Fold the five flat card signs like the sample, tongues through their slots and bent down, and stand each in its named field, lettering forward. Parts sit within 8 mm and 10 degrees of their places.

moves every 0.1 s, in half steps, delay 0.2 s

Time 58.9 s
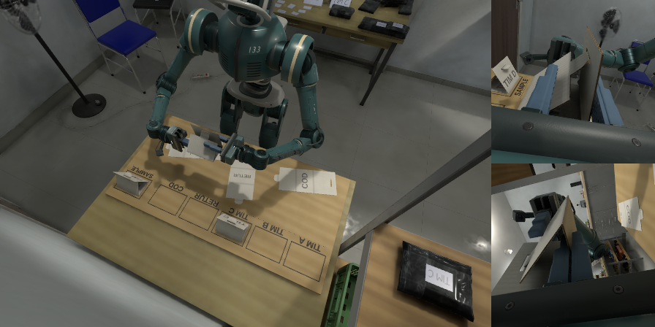C558 R451707397590500457500600500001e399714496 L460693397410500543543500590036e568716416

hold
hold
L499500498
L497500495
L496500491
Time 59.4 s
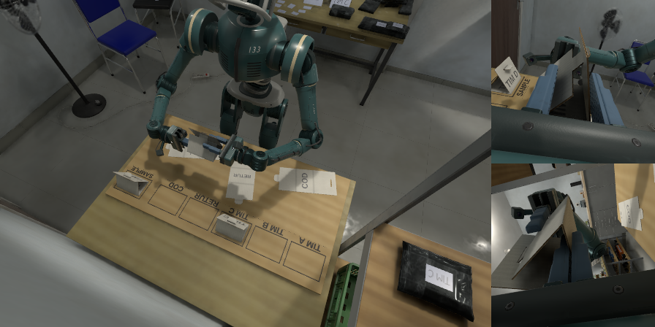C558 R451707397590500457500600500001e399714496 L459693396410500543543500590036e567716415

L494500487
L494500487
L496500491
hold
L499500498
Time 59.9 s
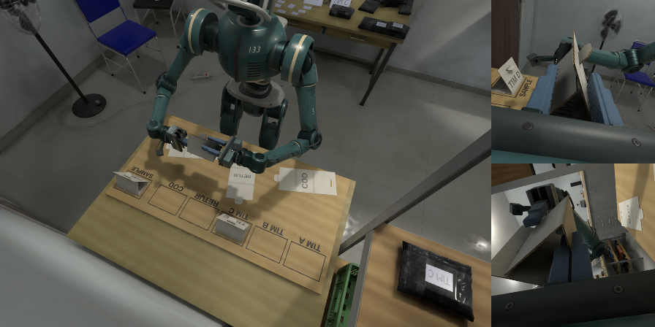C558 R451707397590500457500600500001e399714496 L458693393410500543543500590036e565715414

L501498497
R501502497498500501500 L502492495500502500510
R499504494498504501500 L507478490497504499500
R497506488496508502500 L510464484496502495500
R497506484495512503500 L512454479493494486500
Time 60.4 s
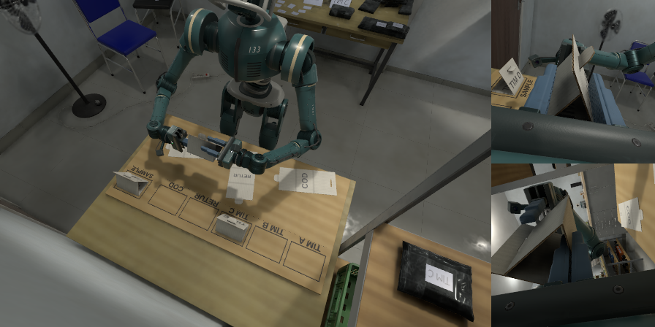C558 R451707397590500456500600500001e400714496 L458692392410500544544500590043e564715413

R500508480495514504500 L511454477491484471466
R499510478495516504500 L504472480487472458500
R496510478495518504500 L498492486485462450500
R496510478495518504500 L494508492483458450500
R496510478495518504500 L493516494483454455500
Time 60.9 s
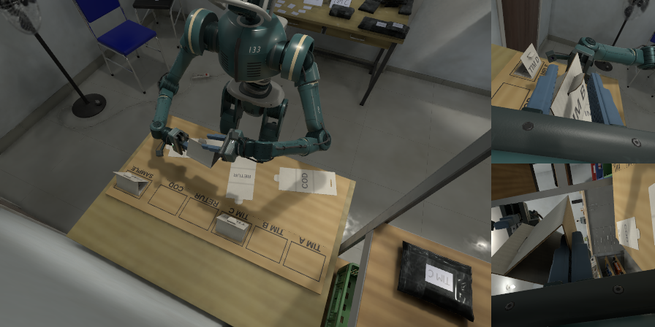C558 R450709392584501446496600496001e402716496 L460683387408526529530499595031e570704403

R498510477495518503500 L493518494487448468500
R498510477495518503500 L495514494491444485500
R498510477495518504500 L497510495495440503500
R496510478495516504500 L499508494497436517500
R497510479495516504500 L501506493497438526500
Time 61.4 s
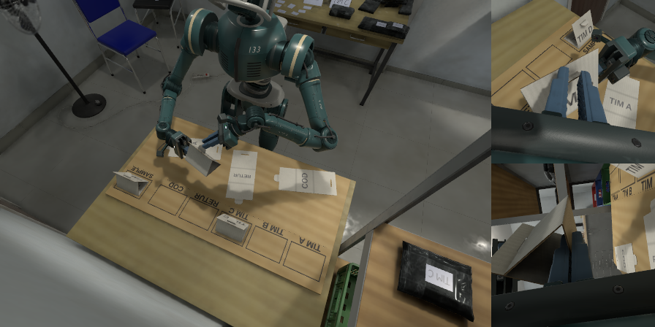C558 R449712386574500432492599492001e405718497 L459686385417553483485507599012e571693396

R498508481496516502500 L506504489497444526500
R500506487496512502500 L507502486499456521500
R500506491498508501500 L506502489500470513500
R499504494 L503502492501486506500
hold
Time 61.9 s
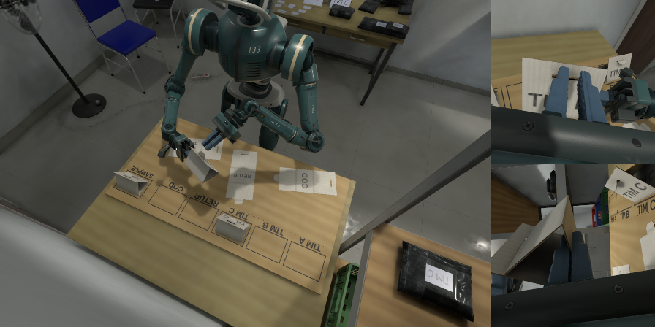C558 R449714381565500424488599489001e408720497 L459687383426536444440501580012e564707405

hold
hold
L490504489
L481508478
L474510472
L476508476
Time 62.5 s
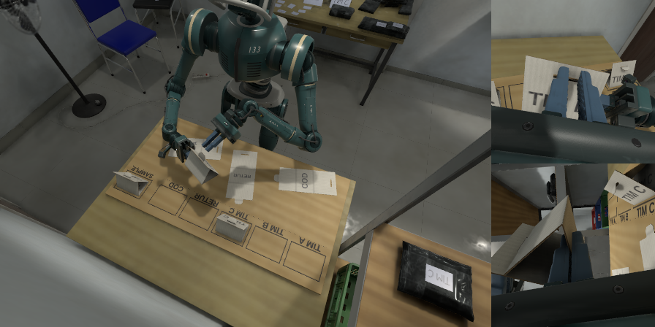C558 R449714381564500423488599490001e409721497 L459688382427535441437500577012e562709406

L490512489
L503516501
L510520507
L511520508
L507522506
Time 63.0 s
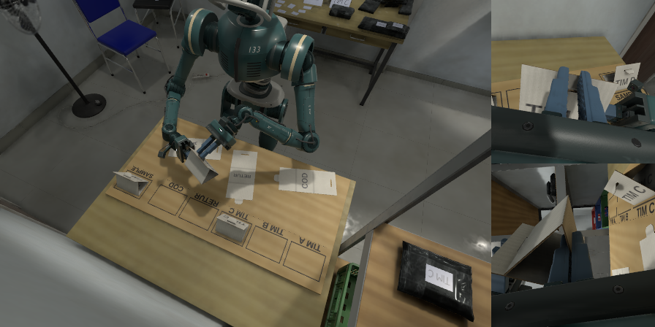C558 R449714381564500423488599490001e409721497 L455691377427535441437500578012e560710407

L504524503
L497528499
L495526498
L496516495
L496504495
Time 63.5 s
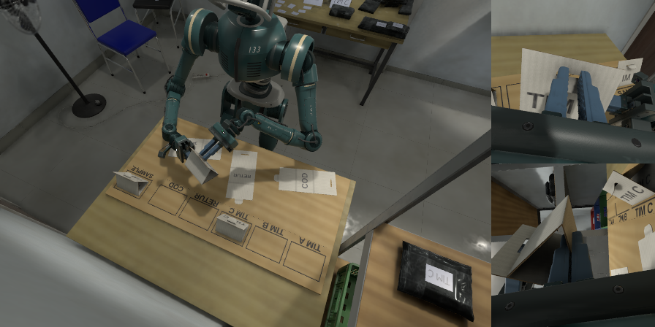C558 R449715381564500423488599490001e408720497 L456697378427535441437500578012e563712410

L496498495
L494494496500500500534
L496494495
L496494497
hold
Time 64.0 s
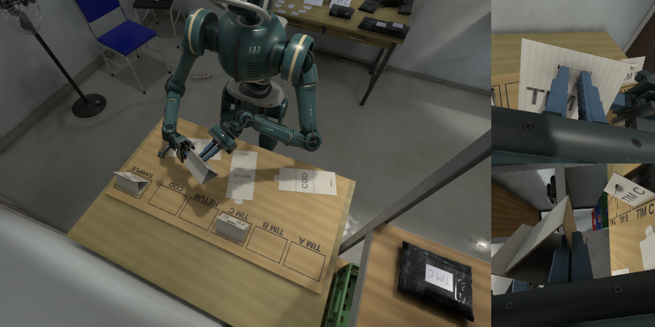C558 R448714380563500422488599490001e409720497 L456698378428535441437500577015e563713410

hold
hold
hold
L499498498
L496498497
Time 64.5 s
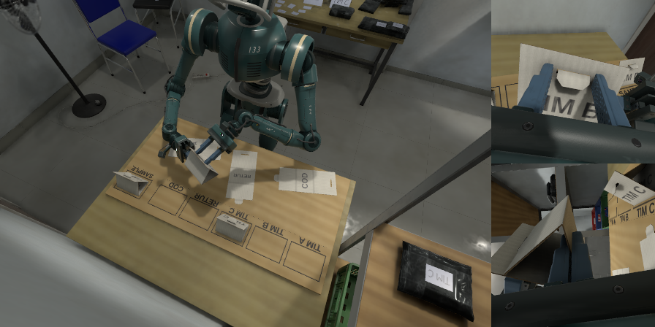C558 R449714381564500423488599490001e409721497 L455697378428535441437500577046e562712410

L496498497
L496498497
hold
hold
L500500500500500500486
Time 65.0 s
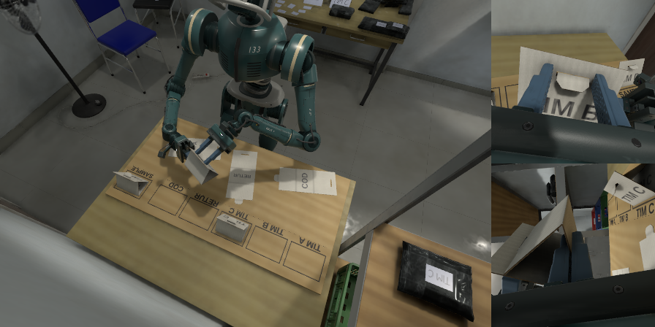C558 R449715380563500423488599490001e409721497 L455697377428535441437500577046e562712409

hold
hold
L499502498
hold
L499502498500500500496
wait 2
